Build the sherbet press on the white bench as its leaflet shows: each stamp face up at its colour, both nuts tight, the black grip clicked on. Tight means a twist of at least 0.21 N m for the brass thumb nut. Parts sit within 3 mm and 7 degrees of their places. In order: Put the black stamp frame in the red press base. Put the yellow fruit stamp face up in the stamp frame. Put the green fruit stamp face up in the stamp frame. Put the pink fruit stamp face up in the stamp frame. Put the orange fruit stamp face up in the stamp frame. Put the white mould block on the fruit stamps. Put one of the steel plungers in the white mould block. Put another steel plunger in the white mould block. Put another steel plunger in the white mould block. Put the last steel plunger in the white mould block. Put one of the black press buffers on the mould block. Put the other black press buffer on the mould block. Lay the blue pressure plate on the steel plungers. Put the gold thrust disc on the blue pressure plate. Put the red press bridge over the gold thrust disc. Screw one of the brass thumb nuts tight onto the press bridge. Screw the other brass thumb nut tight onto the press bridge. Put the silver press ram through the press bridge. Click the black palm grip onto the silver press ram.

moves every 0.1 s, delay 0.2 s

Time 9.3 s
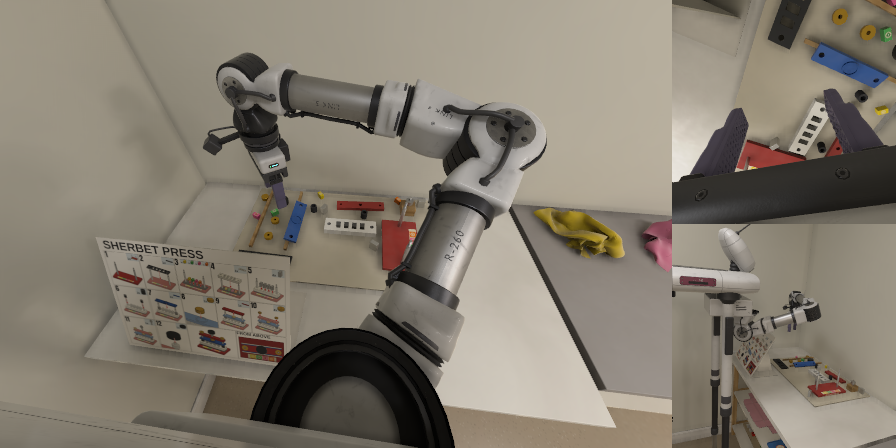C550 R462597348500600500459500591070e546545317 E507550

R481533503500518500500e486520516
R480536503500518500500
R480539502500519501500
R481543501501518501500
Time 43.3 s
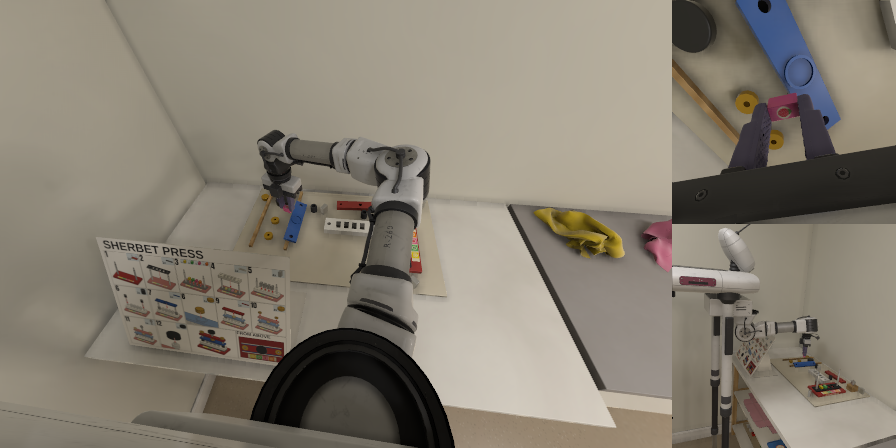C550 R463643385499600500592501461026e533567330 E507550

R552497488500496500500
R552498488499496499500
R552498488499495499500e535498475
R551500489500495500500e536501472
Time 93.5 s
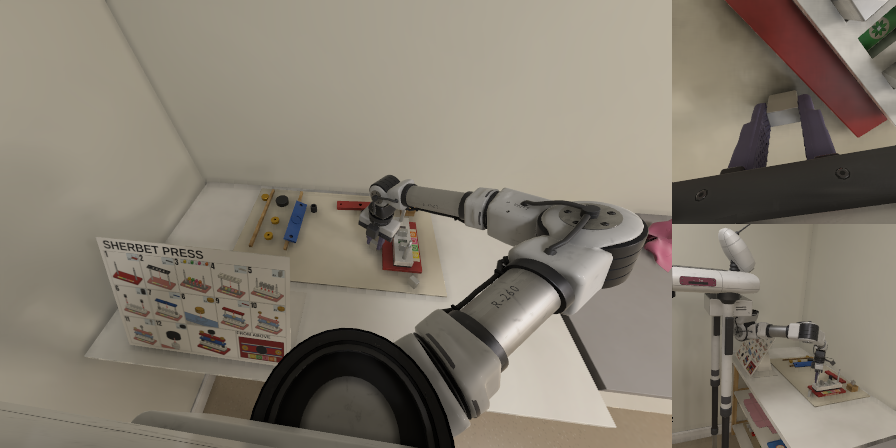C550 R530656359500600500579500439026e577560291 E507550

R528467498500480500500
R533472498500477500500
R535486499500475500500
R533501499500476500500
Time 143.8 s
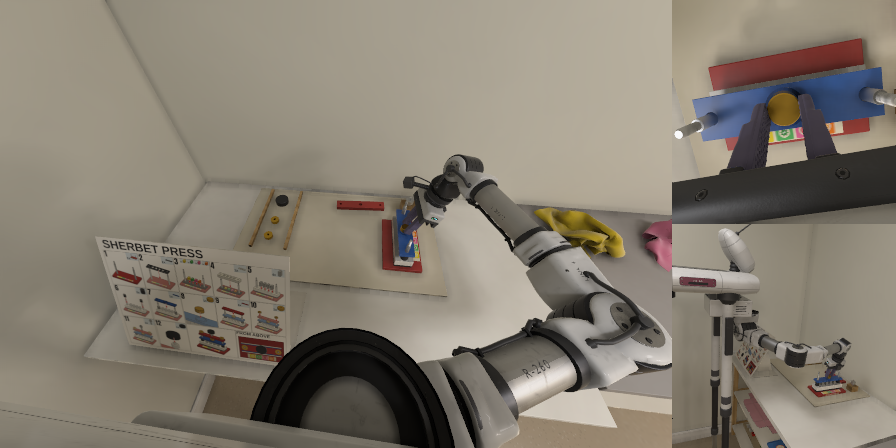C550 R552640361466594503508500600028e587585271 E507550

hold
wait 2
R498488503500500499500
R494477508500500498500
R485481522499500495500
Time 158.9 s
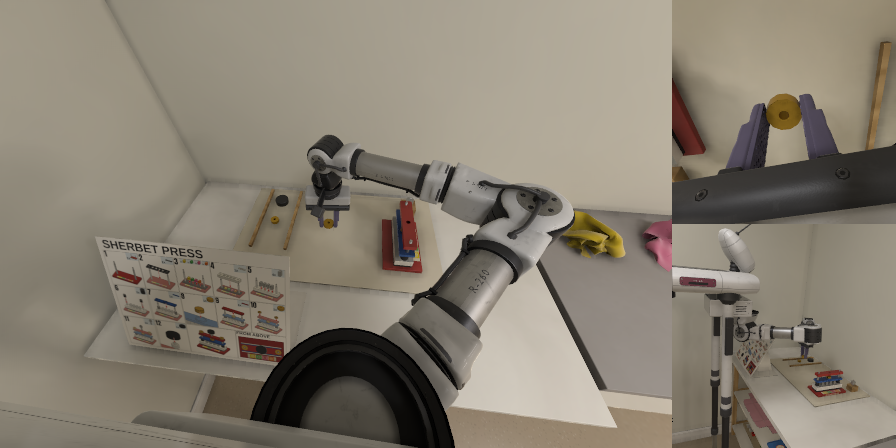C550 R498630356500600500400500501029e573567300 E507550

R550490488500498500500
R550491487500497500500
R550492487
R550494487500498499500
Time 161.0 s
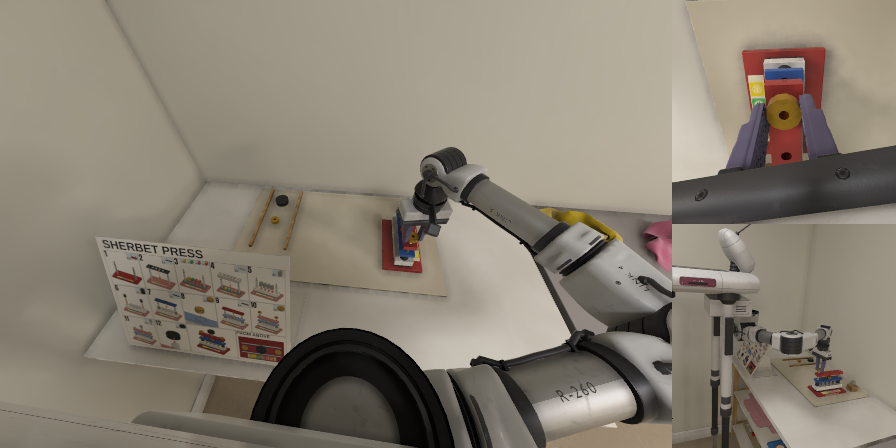C550 R550629343500600500400500493029e589570262 E507550

R500500500
hold
hold
hold
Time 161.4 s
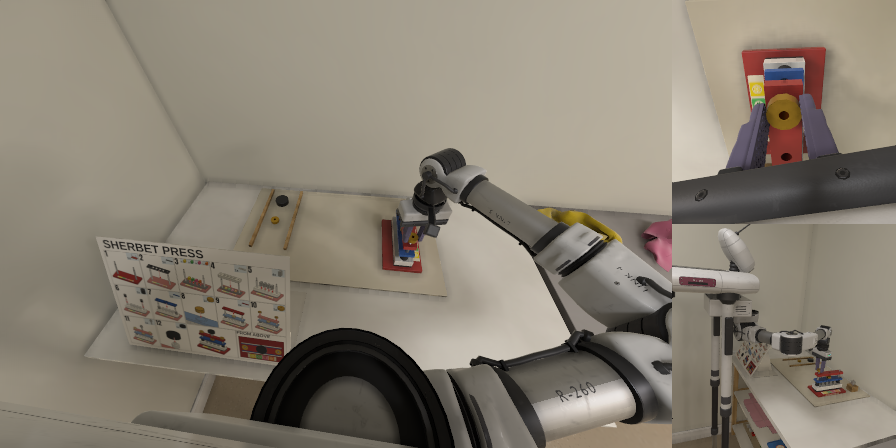C550 R550629343500600500400500493029e589570262 E507550

hold
hold
R500499499
R500498499
R500498500
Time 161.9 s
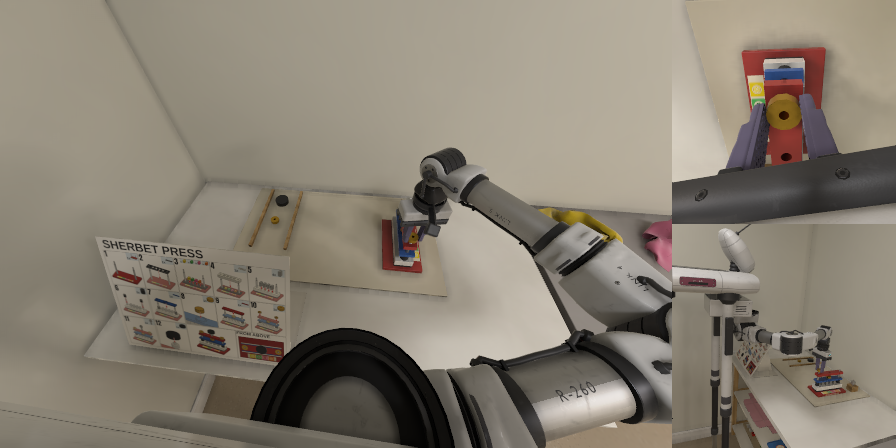C550 R550629343500600500400500493029e589570261 E507550

hold
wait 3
R499500500
R499501499
R500503499
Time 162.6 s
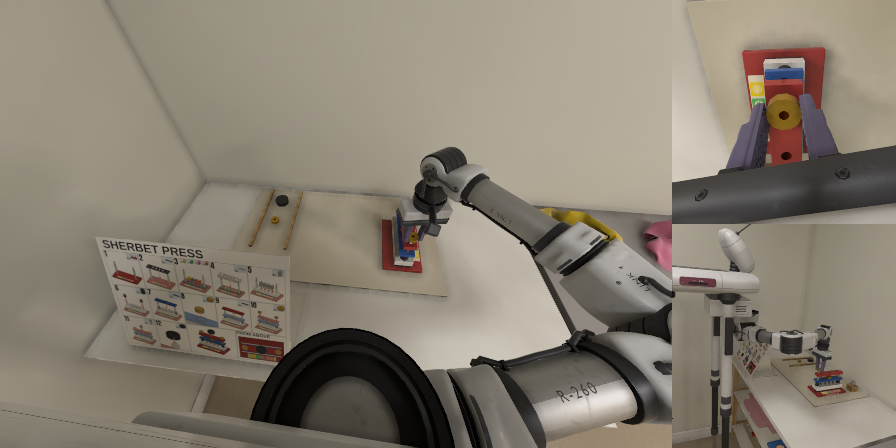C550 R550629343500600500400500493029e589569262 E507550

R500504500
R500505501
R500504500
R500500500
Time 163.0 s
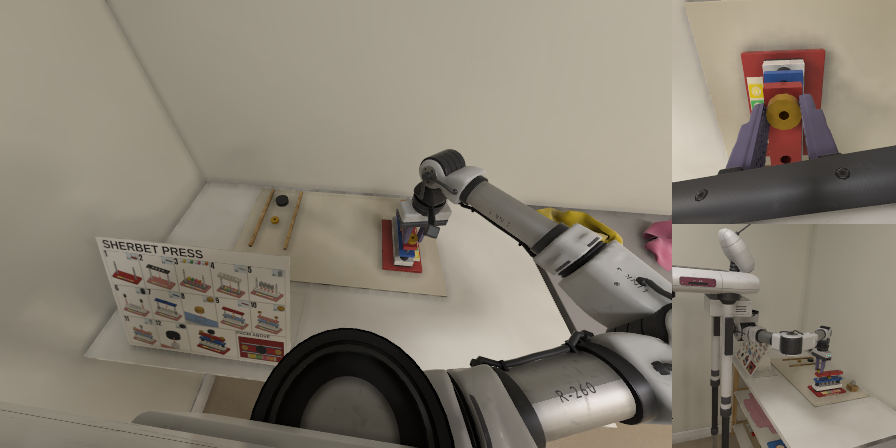C550 R550631343500600500400500493029e589570262 E507550

hold
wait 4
R500500500500504500500
R500500500500524500500
R500500500500546500500
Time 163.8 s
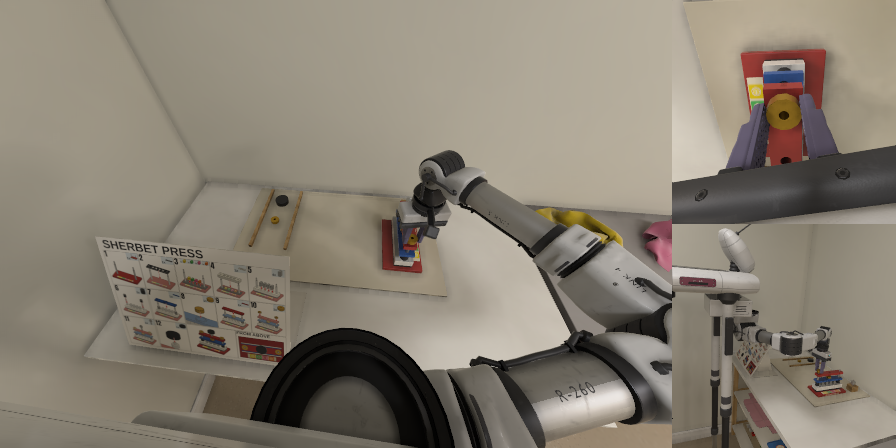C550 R550631343500600500400500494029e589570261 E507550

R499500500500555500500
R499500500500557500500
R499500500500558501500
R499500500500558501500
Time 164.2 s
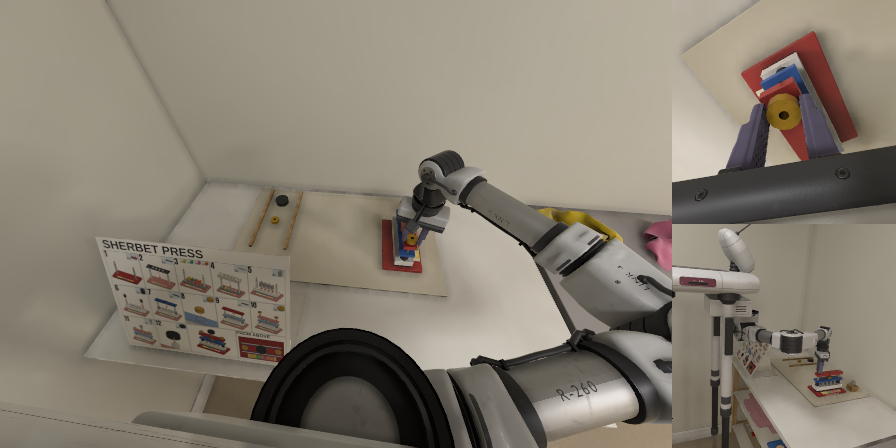C550 R550631343500600500418500557029e589568262 E507550

R499500500499557501500
R499500500500557501500
R499500500500558500500
R499500500500558500500
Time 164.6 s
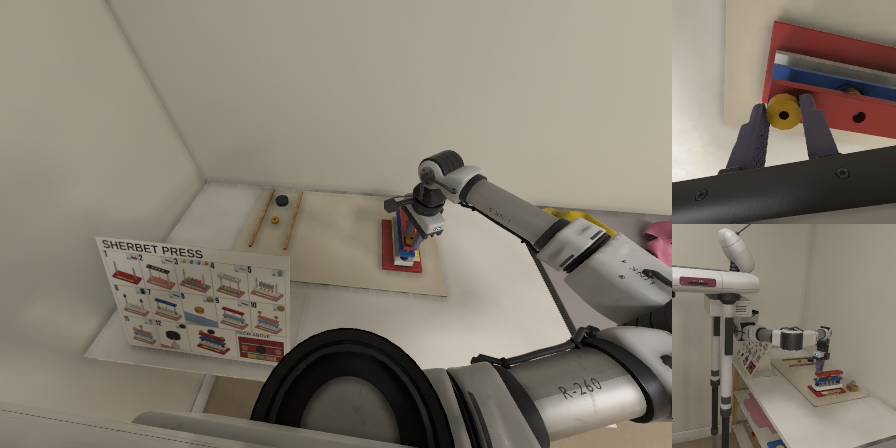C550 R550631343500600500491500600029e589565262 E507550

R499500501500558501500
R499500501500557501500
R499500501500557501500
R500500501500558501500
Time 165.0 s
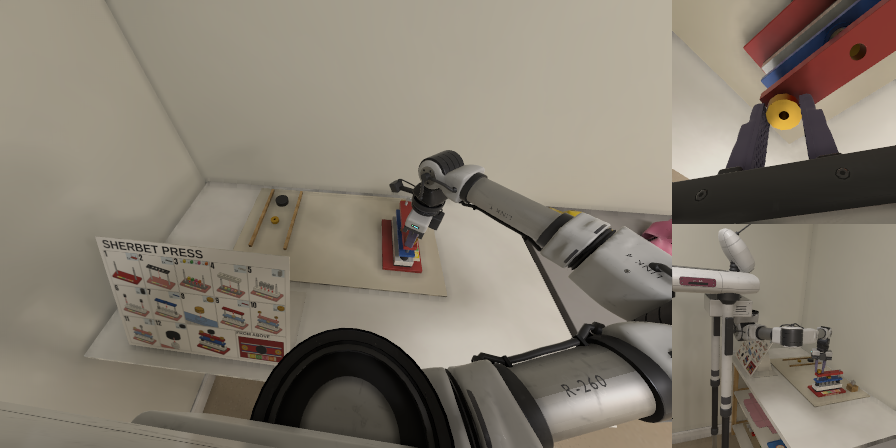C550 R550631343500600500571501571029e588561262 E507550

R500500501500558500500
R500500500500558500500
R500500500500558501500e498493500
R500500500500557501500
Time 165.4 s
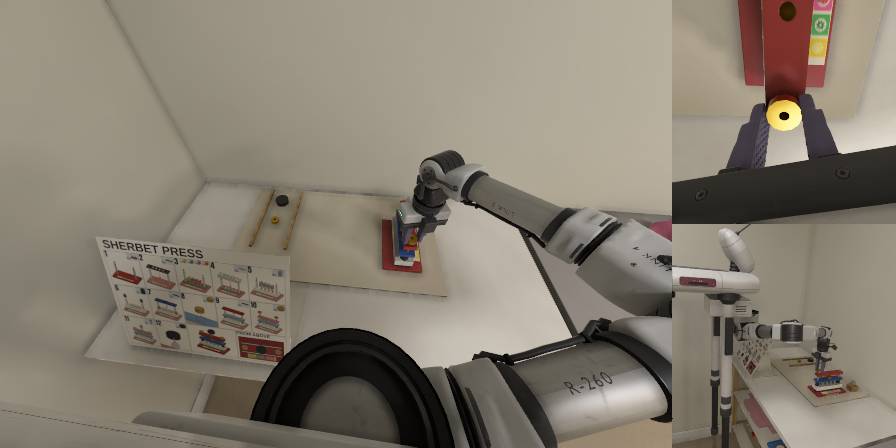C550 R550631343500600500600500491028e587556262 E507550

R500500500500557501500
R499500500500558501500
R499500500500558501500
R499500500500558501500e500499499
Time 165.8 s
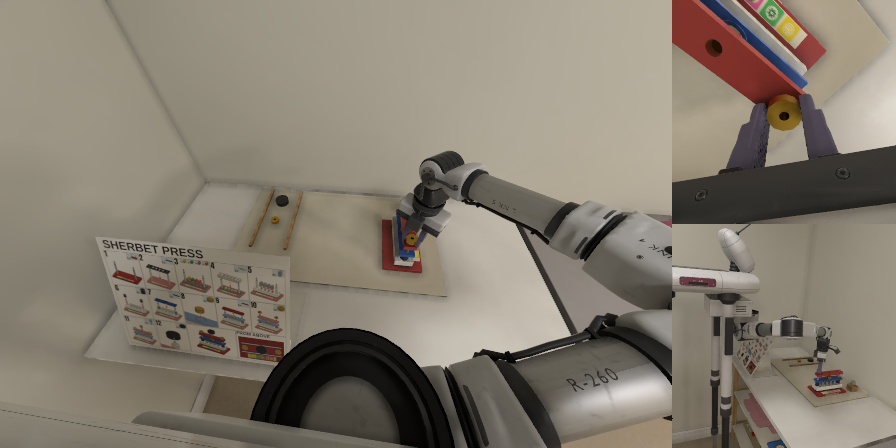C550 R550631343500600501557501418028e585551262 E507550

R499500500500558501500e502506499
R499500500500553501500
R499500501500533501500
R499500501500512501500
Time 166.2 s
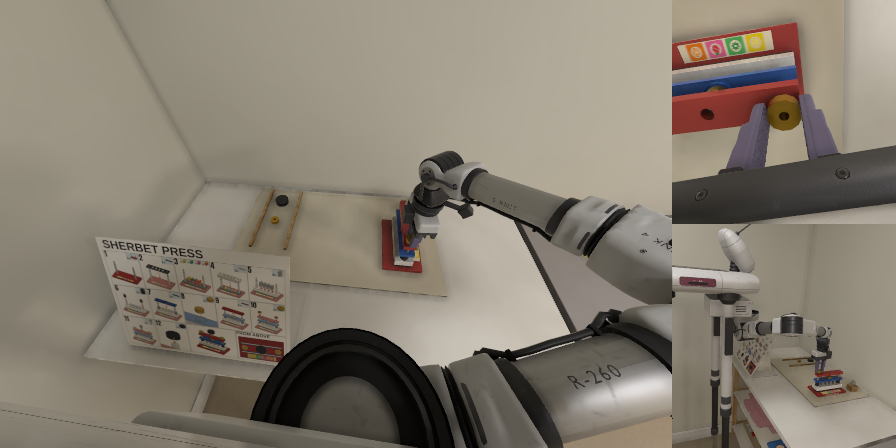C550 R550631343500600500475500403028e585550263 E507550

hold
hold
R500500500500500500500
hold
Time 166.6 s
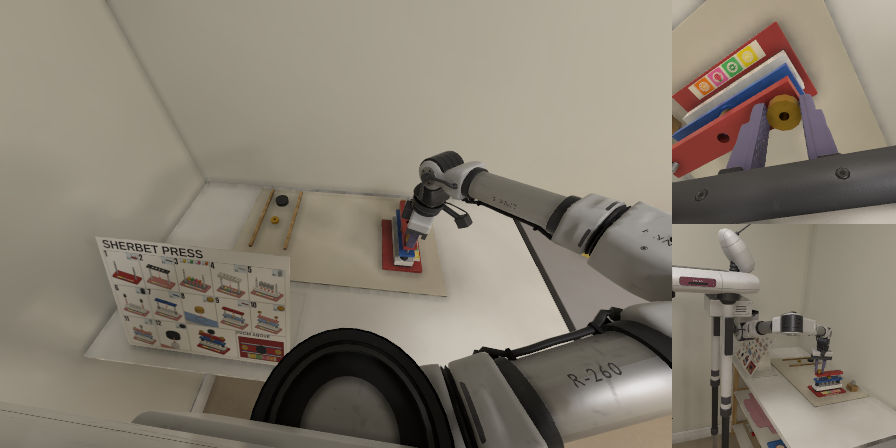C550 R550631343500600500456500410028e585549263 E507550

hold
hold
R500500500500500500510
R500500500500500500509
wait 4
R500500500500498500500
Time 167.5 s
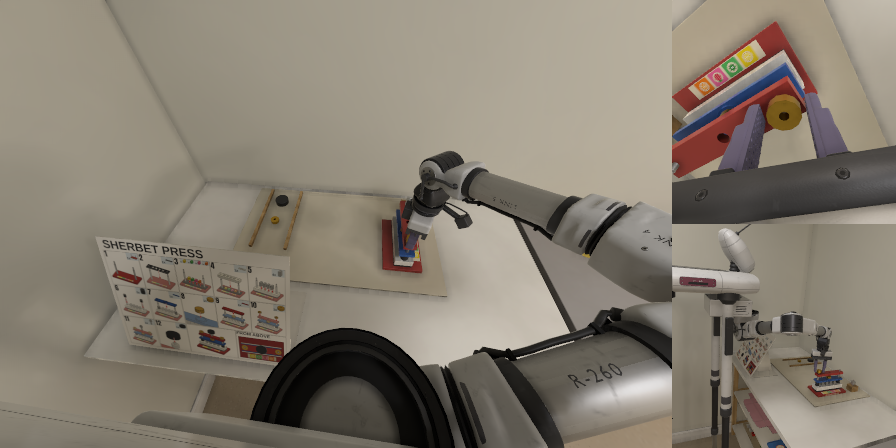C550 R550631343500600500456500410037e585549263 E507550

R500500501500480500500
R500500501501457500500
R499500500501445500500
R499500500500443500500
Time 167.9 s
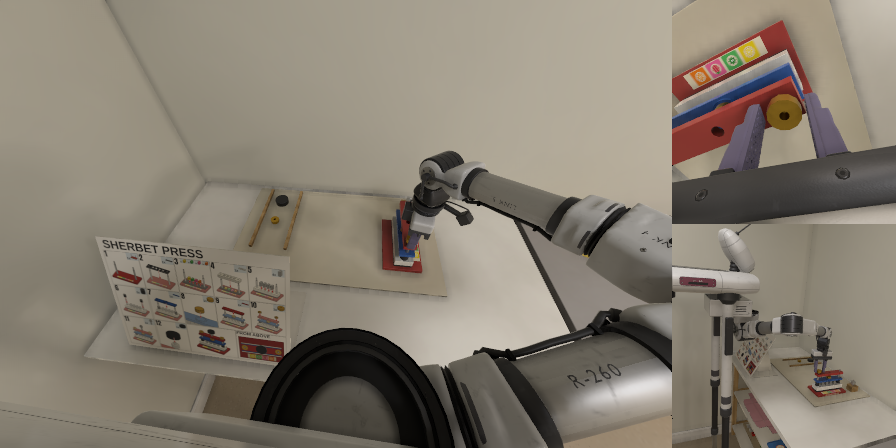C550 R550631343500600501486501401037e586551262 E507550

R500500500500443500500
R500500500500442500500
R500500500500442499500
R500501500501442500500e503514500
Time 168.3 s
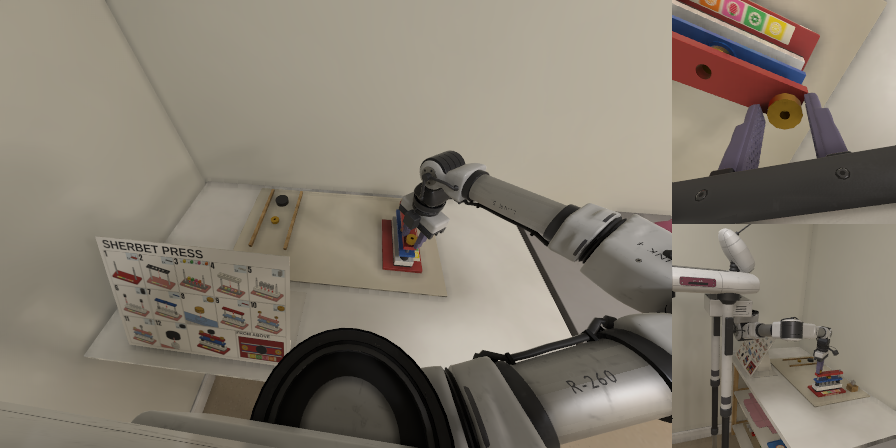C550 R550631343499600500567501426037e587556262 E507550

R500501500501443500500
R500500500501443500500
R500500500500442499500
R500500500500442499500
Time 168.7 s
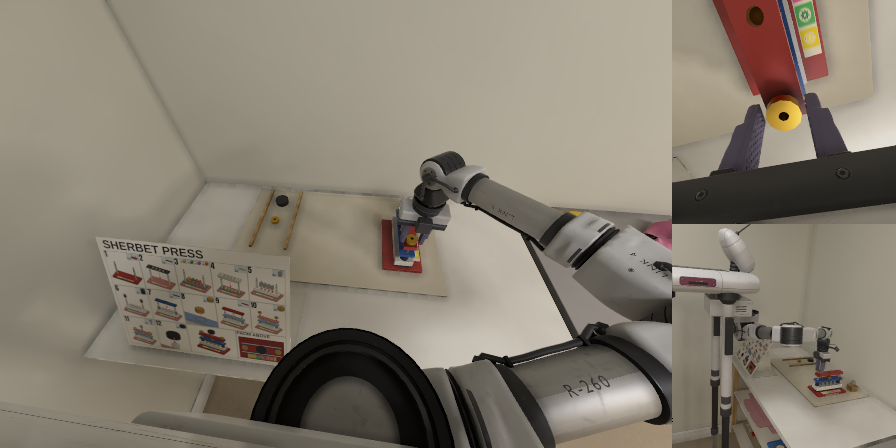C550 R550631343499600500600501503037e588561262 E507550

R500500500500442500500
R500500500500443500500e502510499
R500500500500443500500
R500500500500442500500
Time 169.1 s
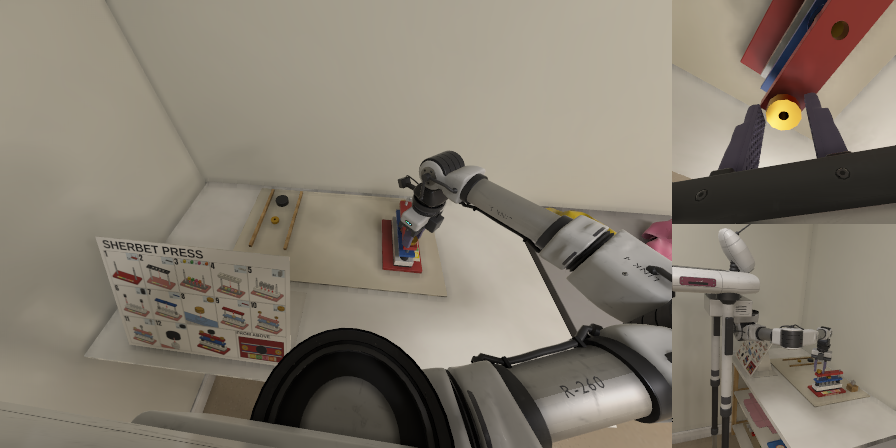C550 R550631343499600500562501579037e589565262 E507550

R500500500500442500500
R500500500501443500500
R500500500501443500500
R500500500500442499500
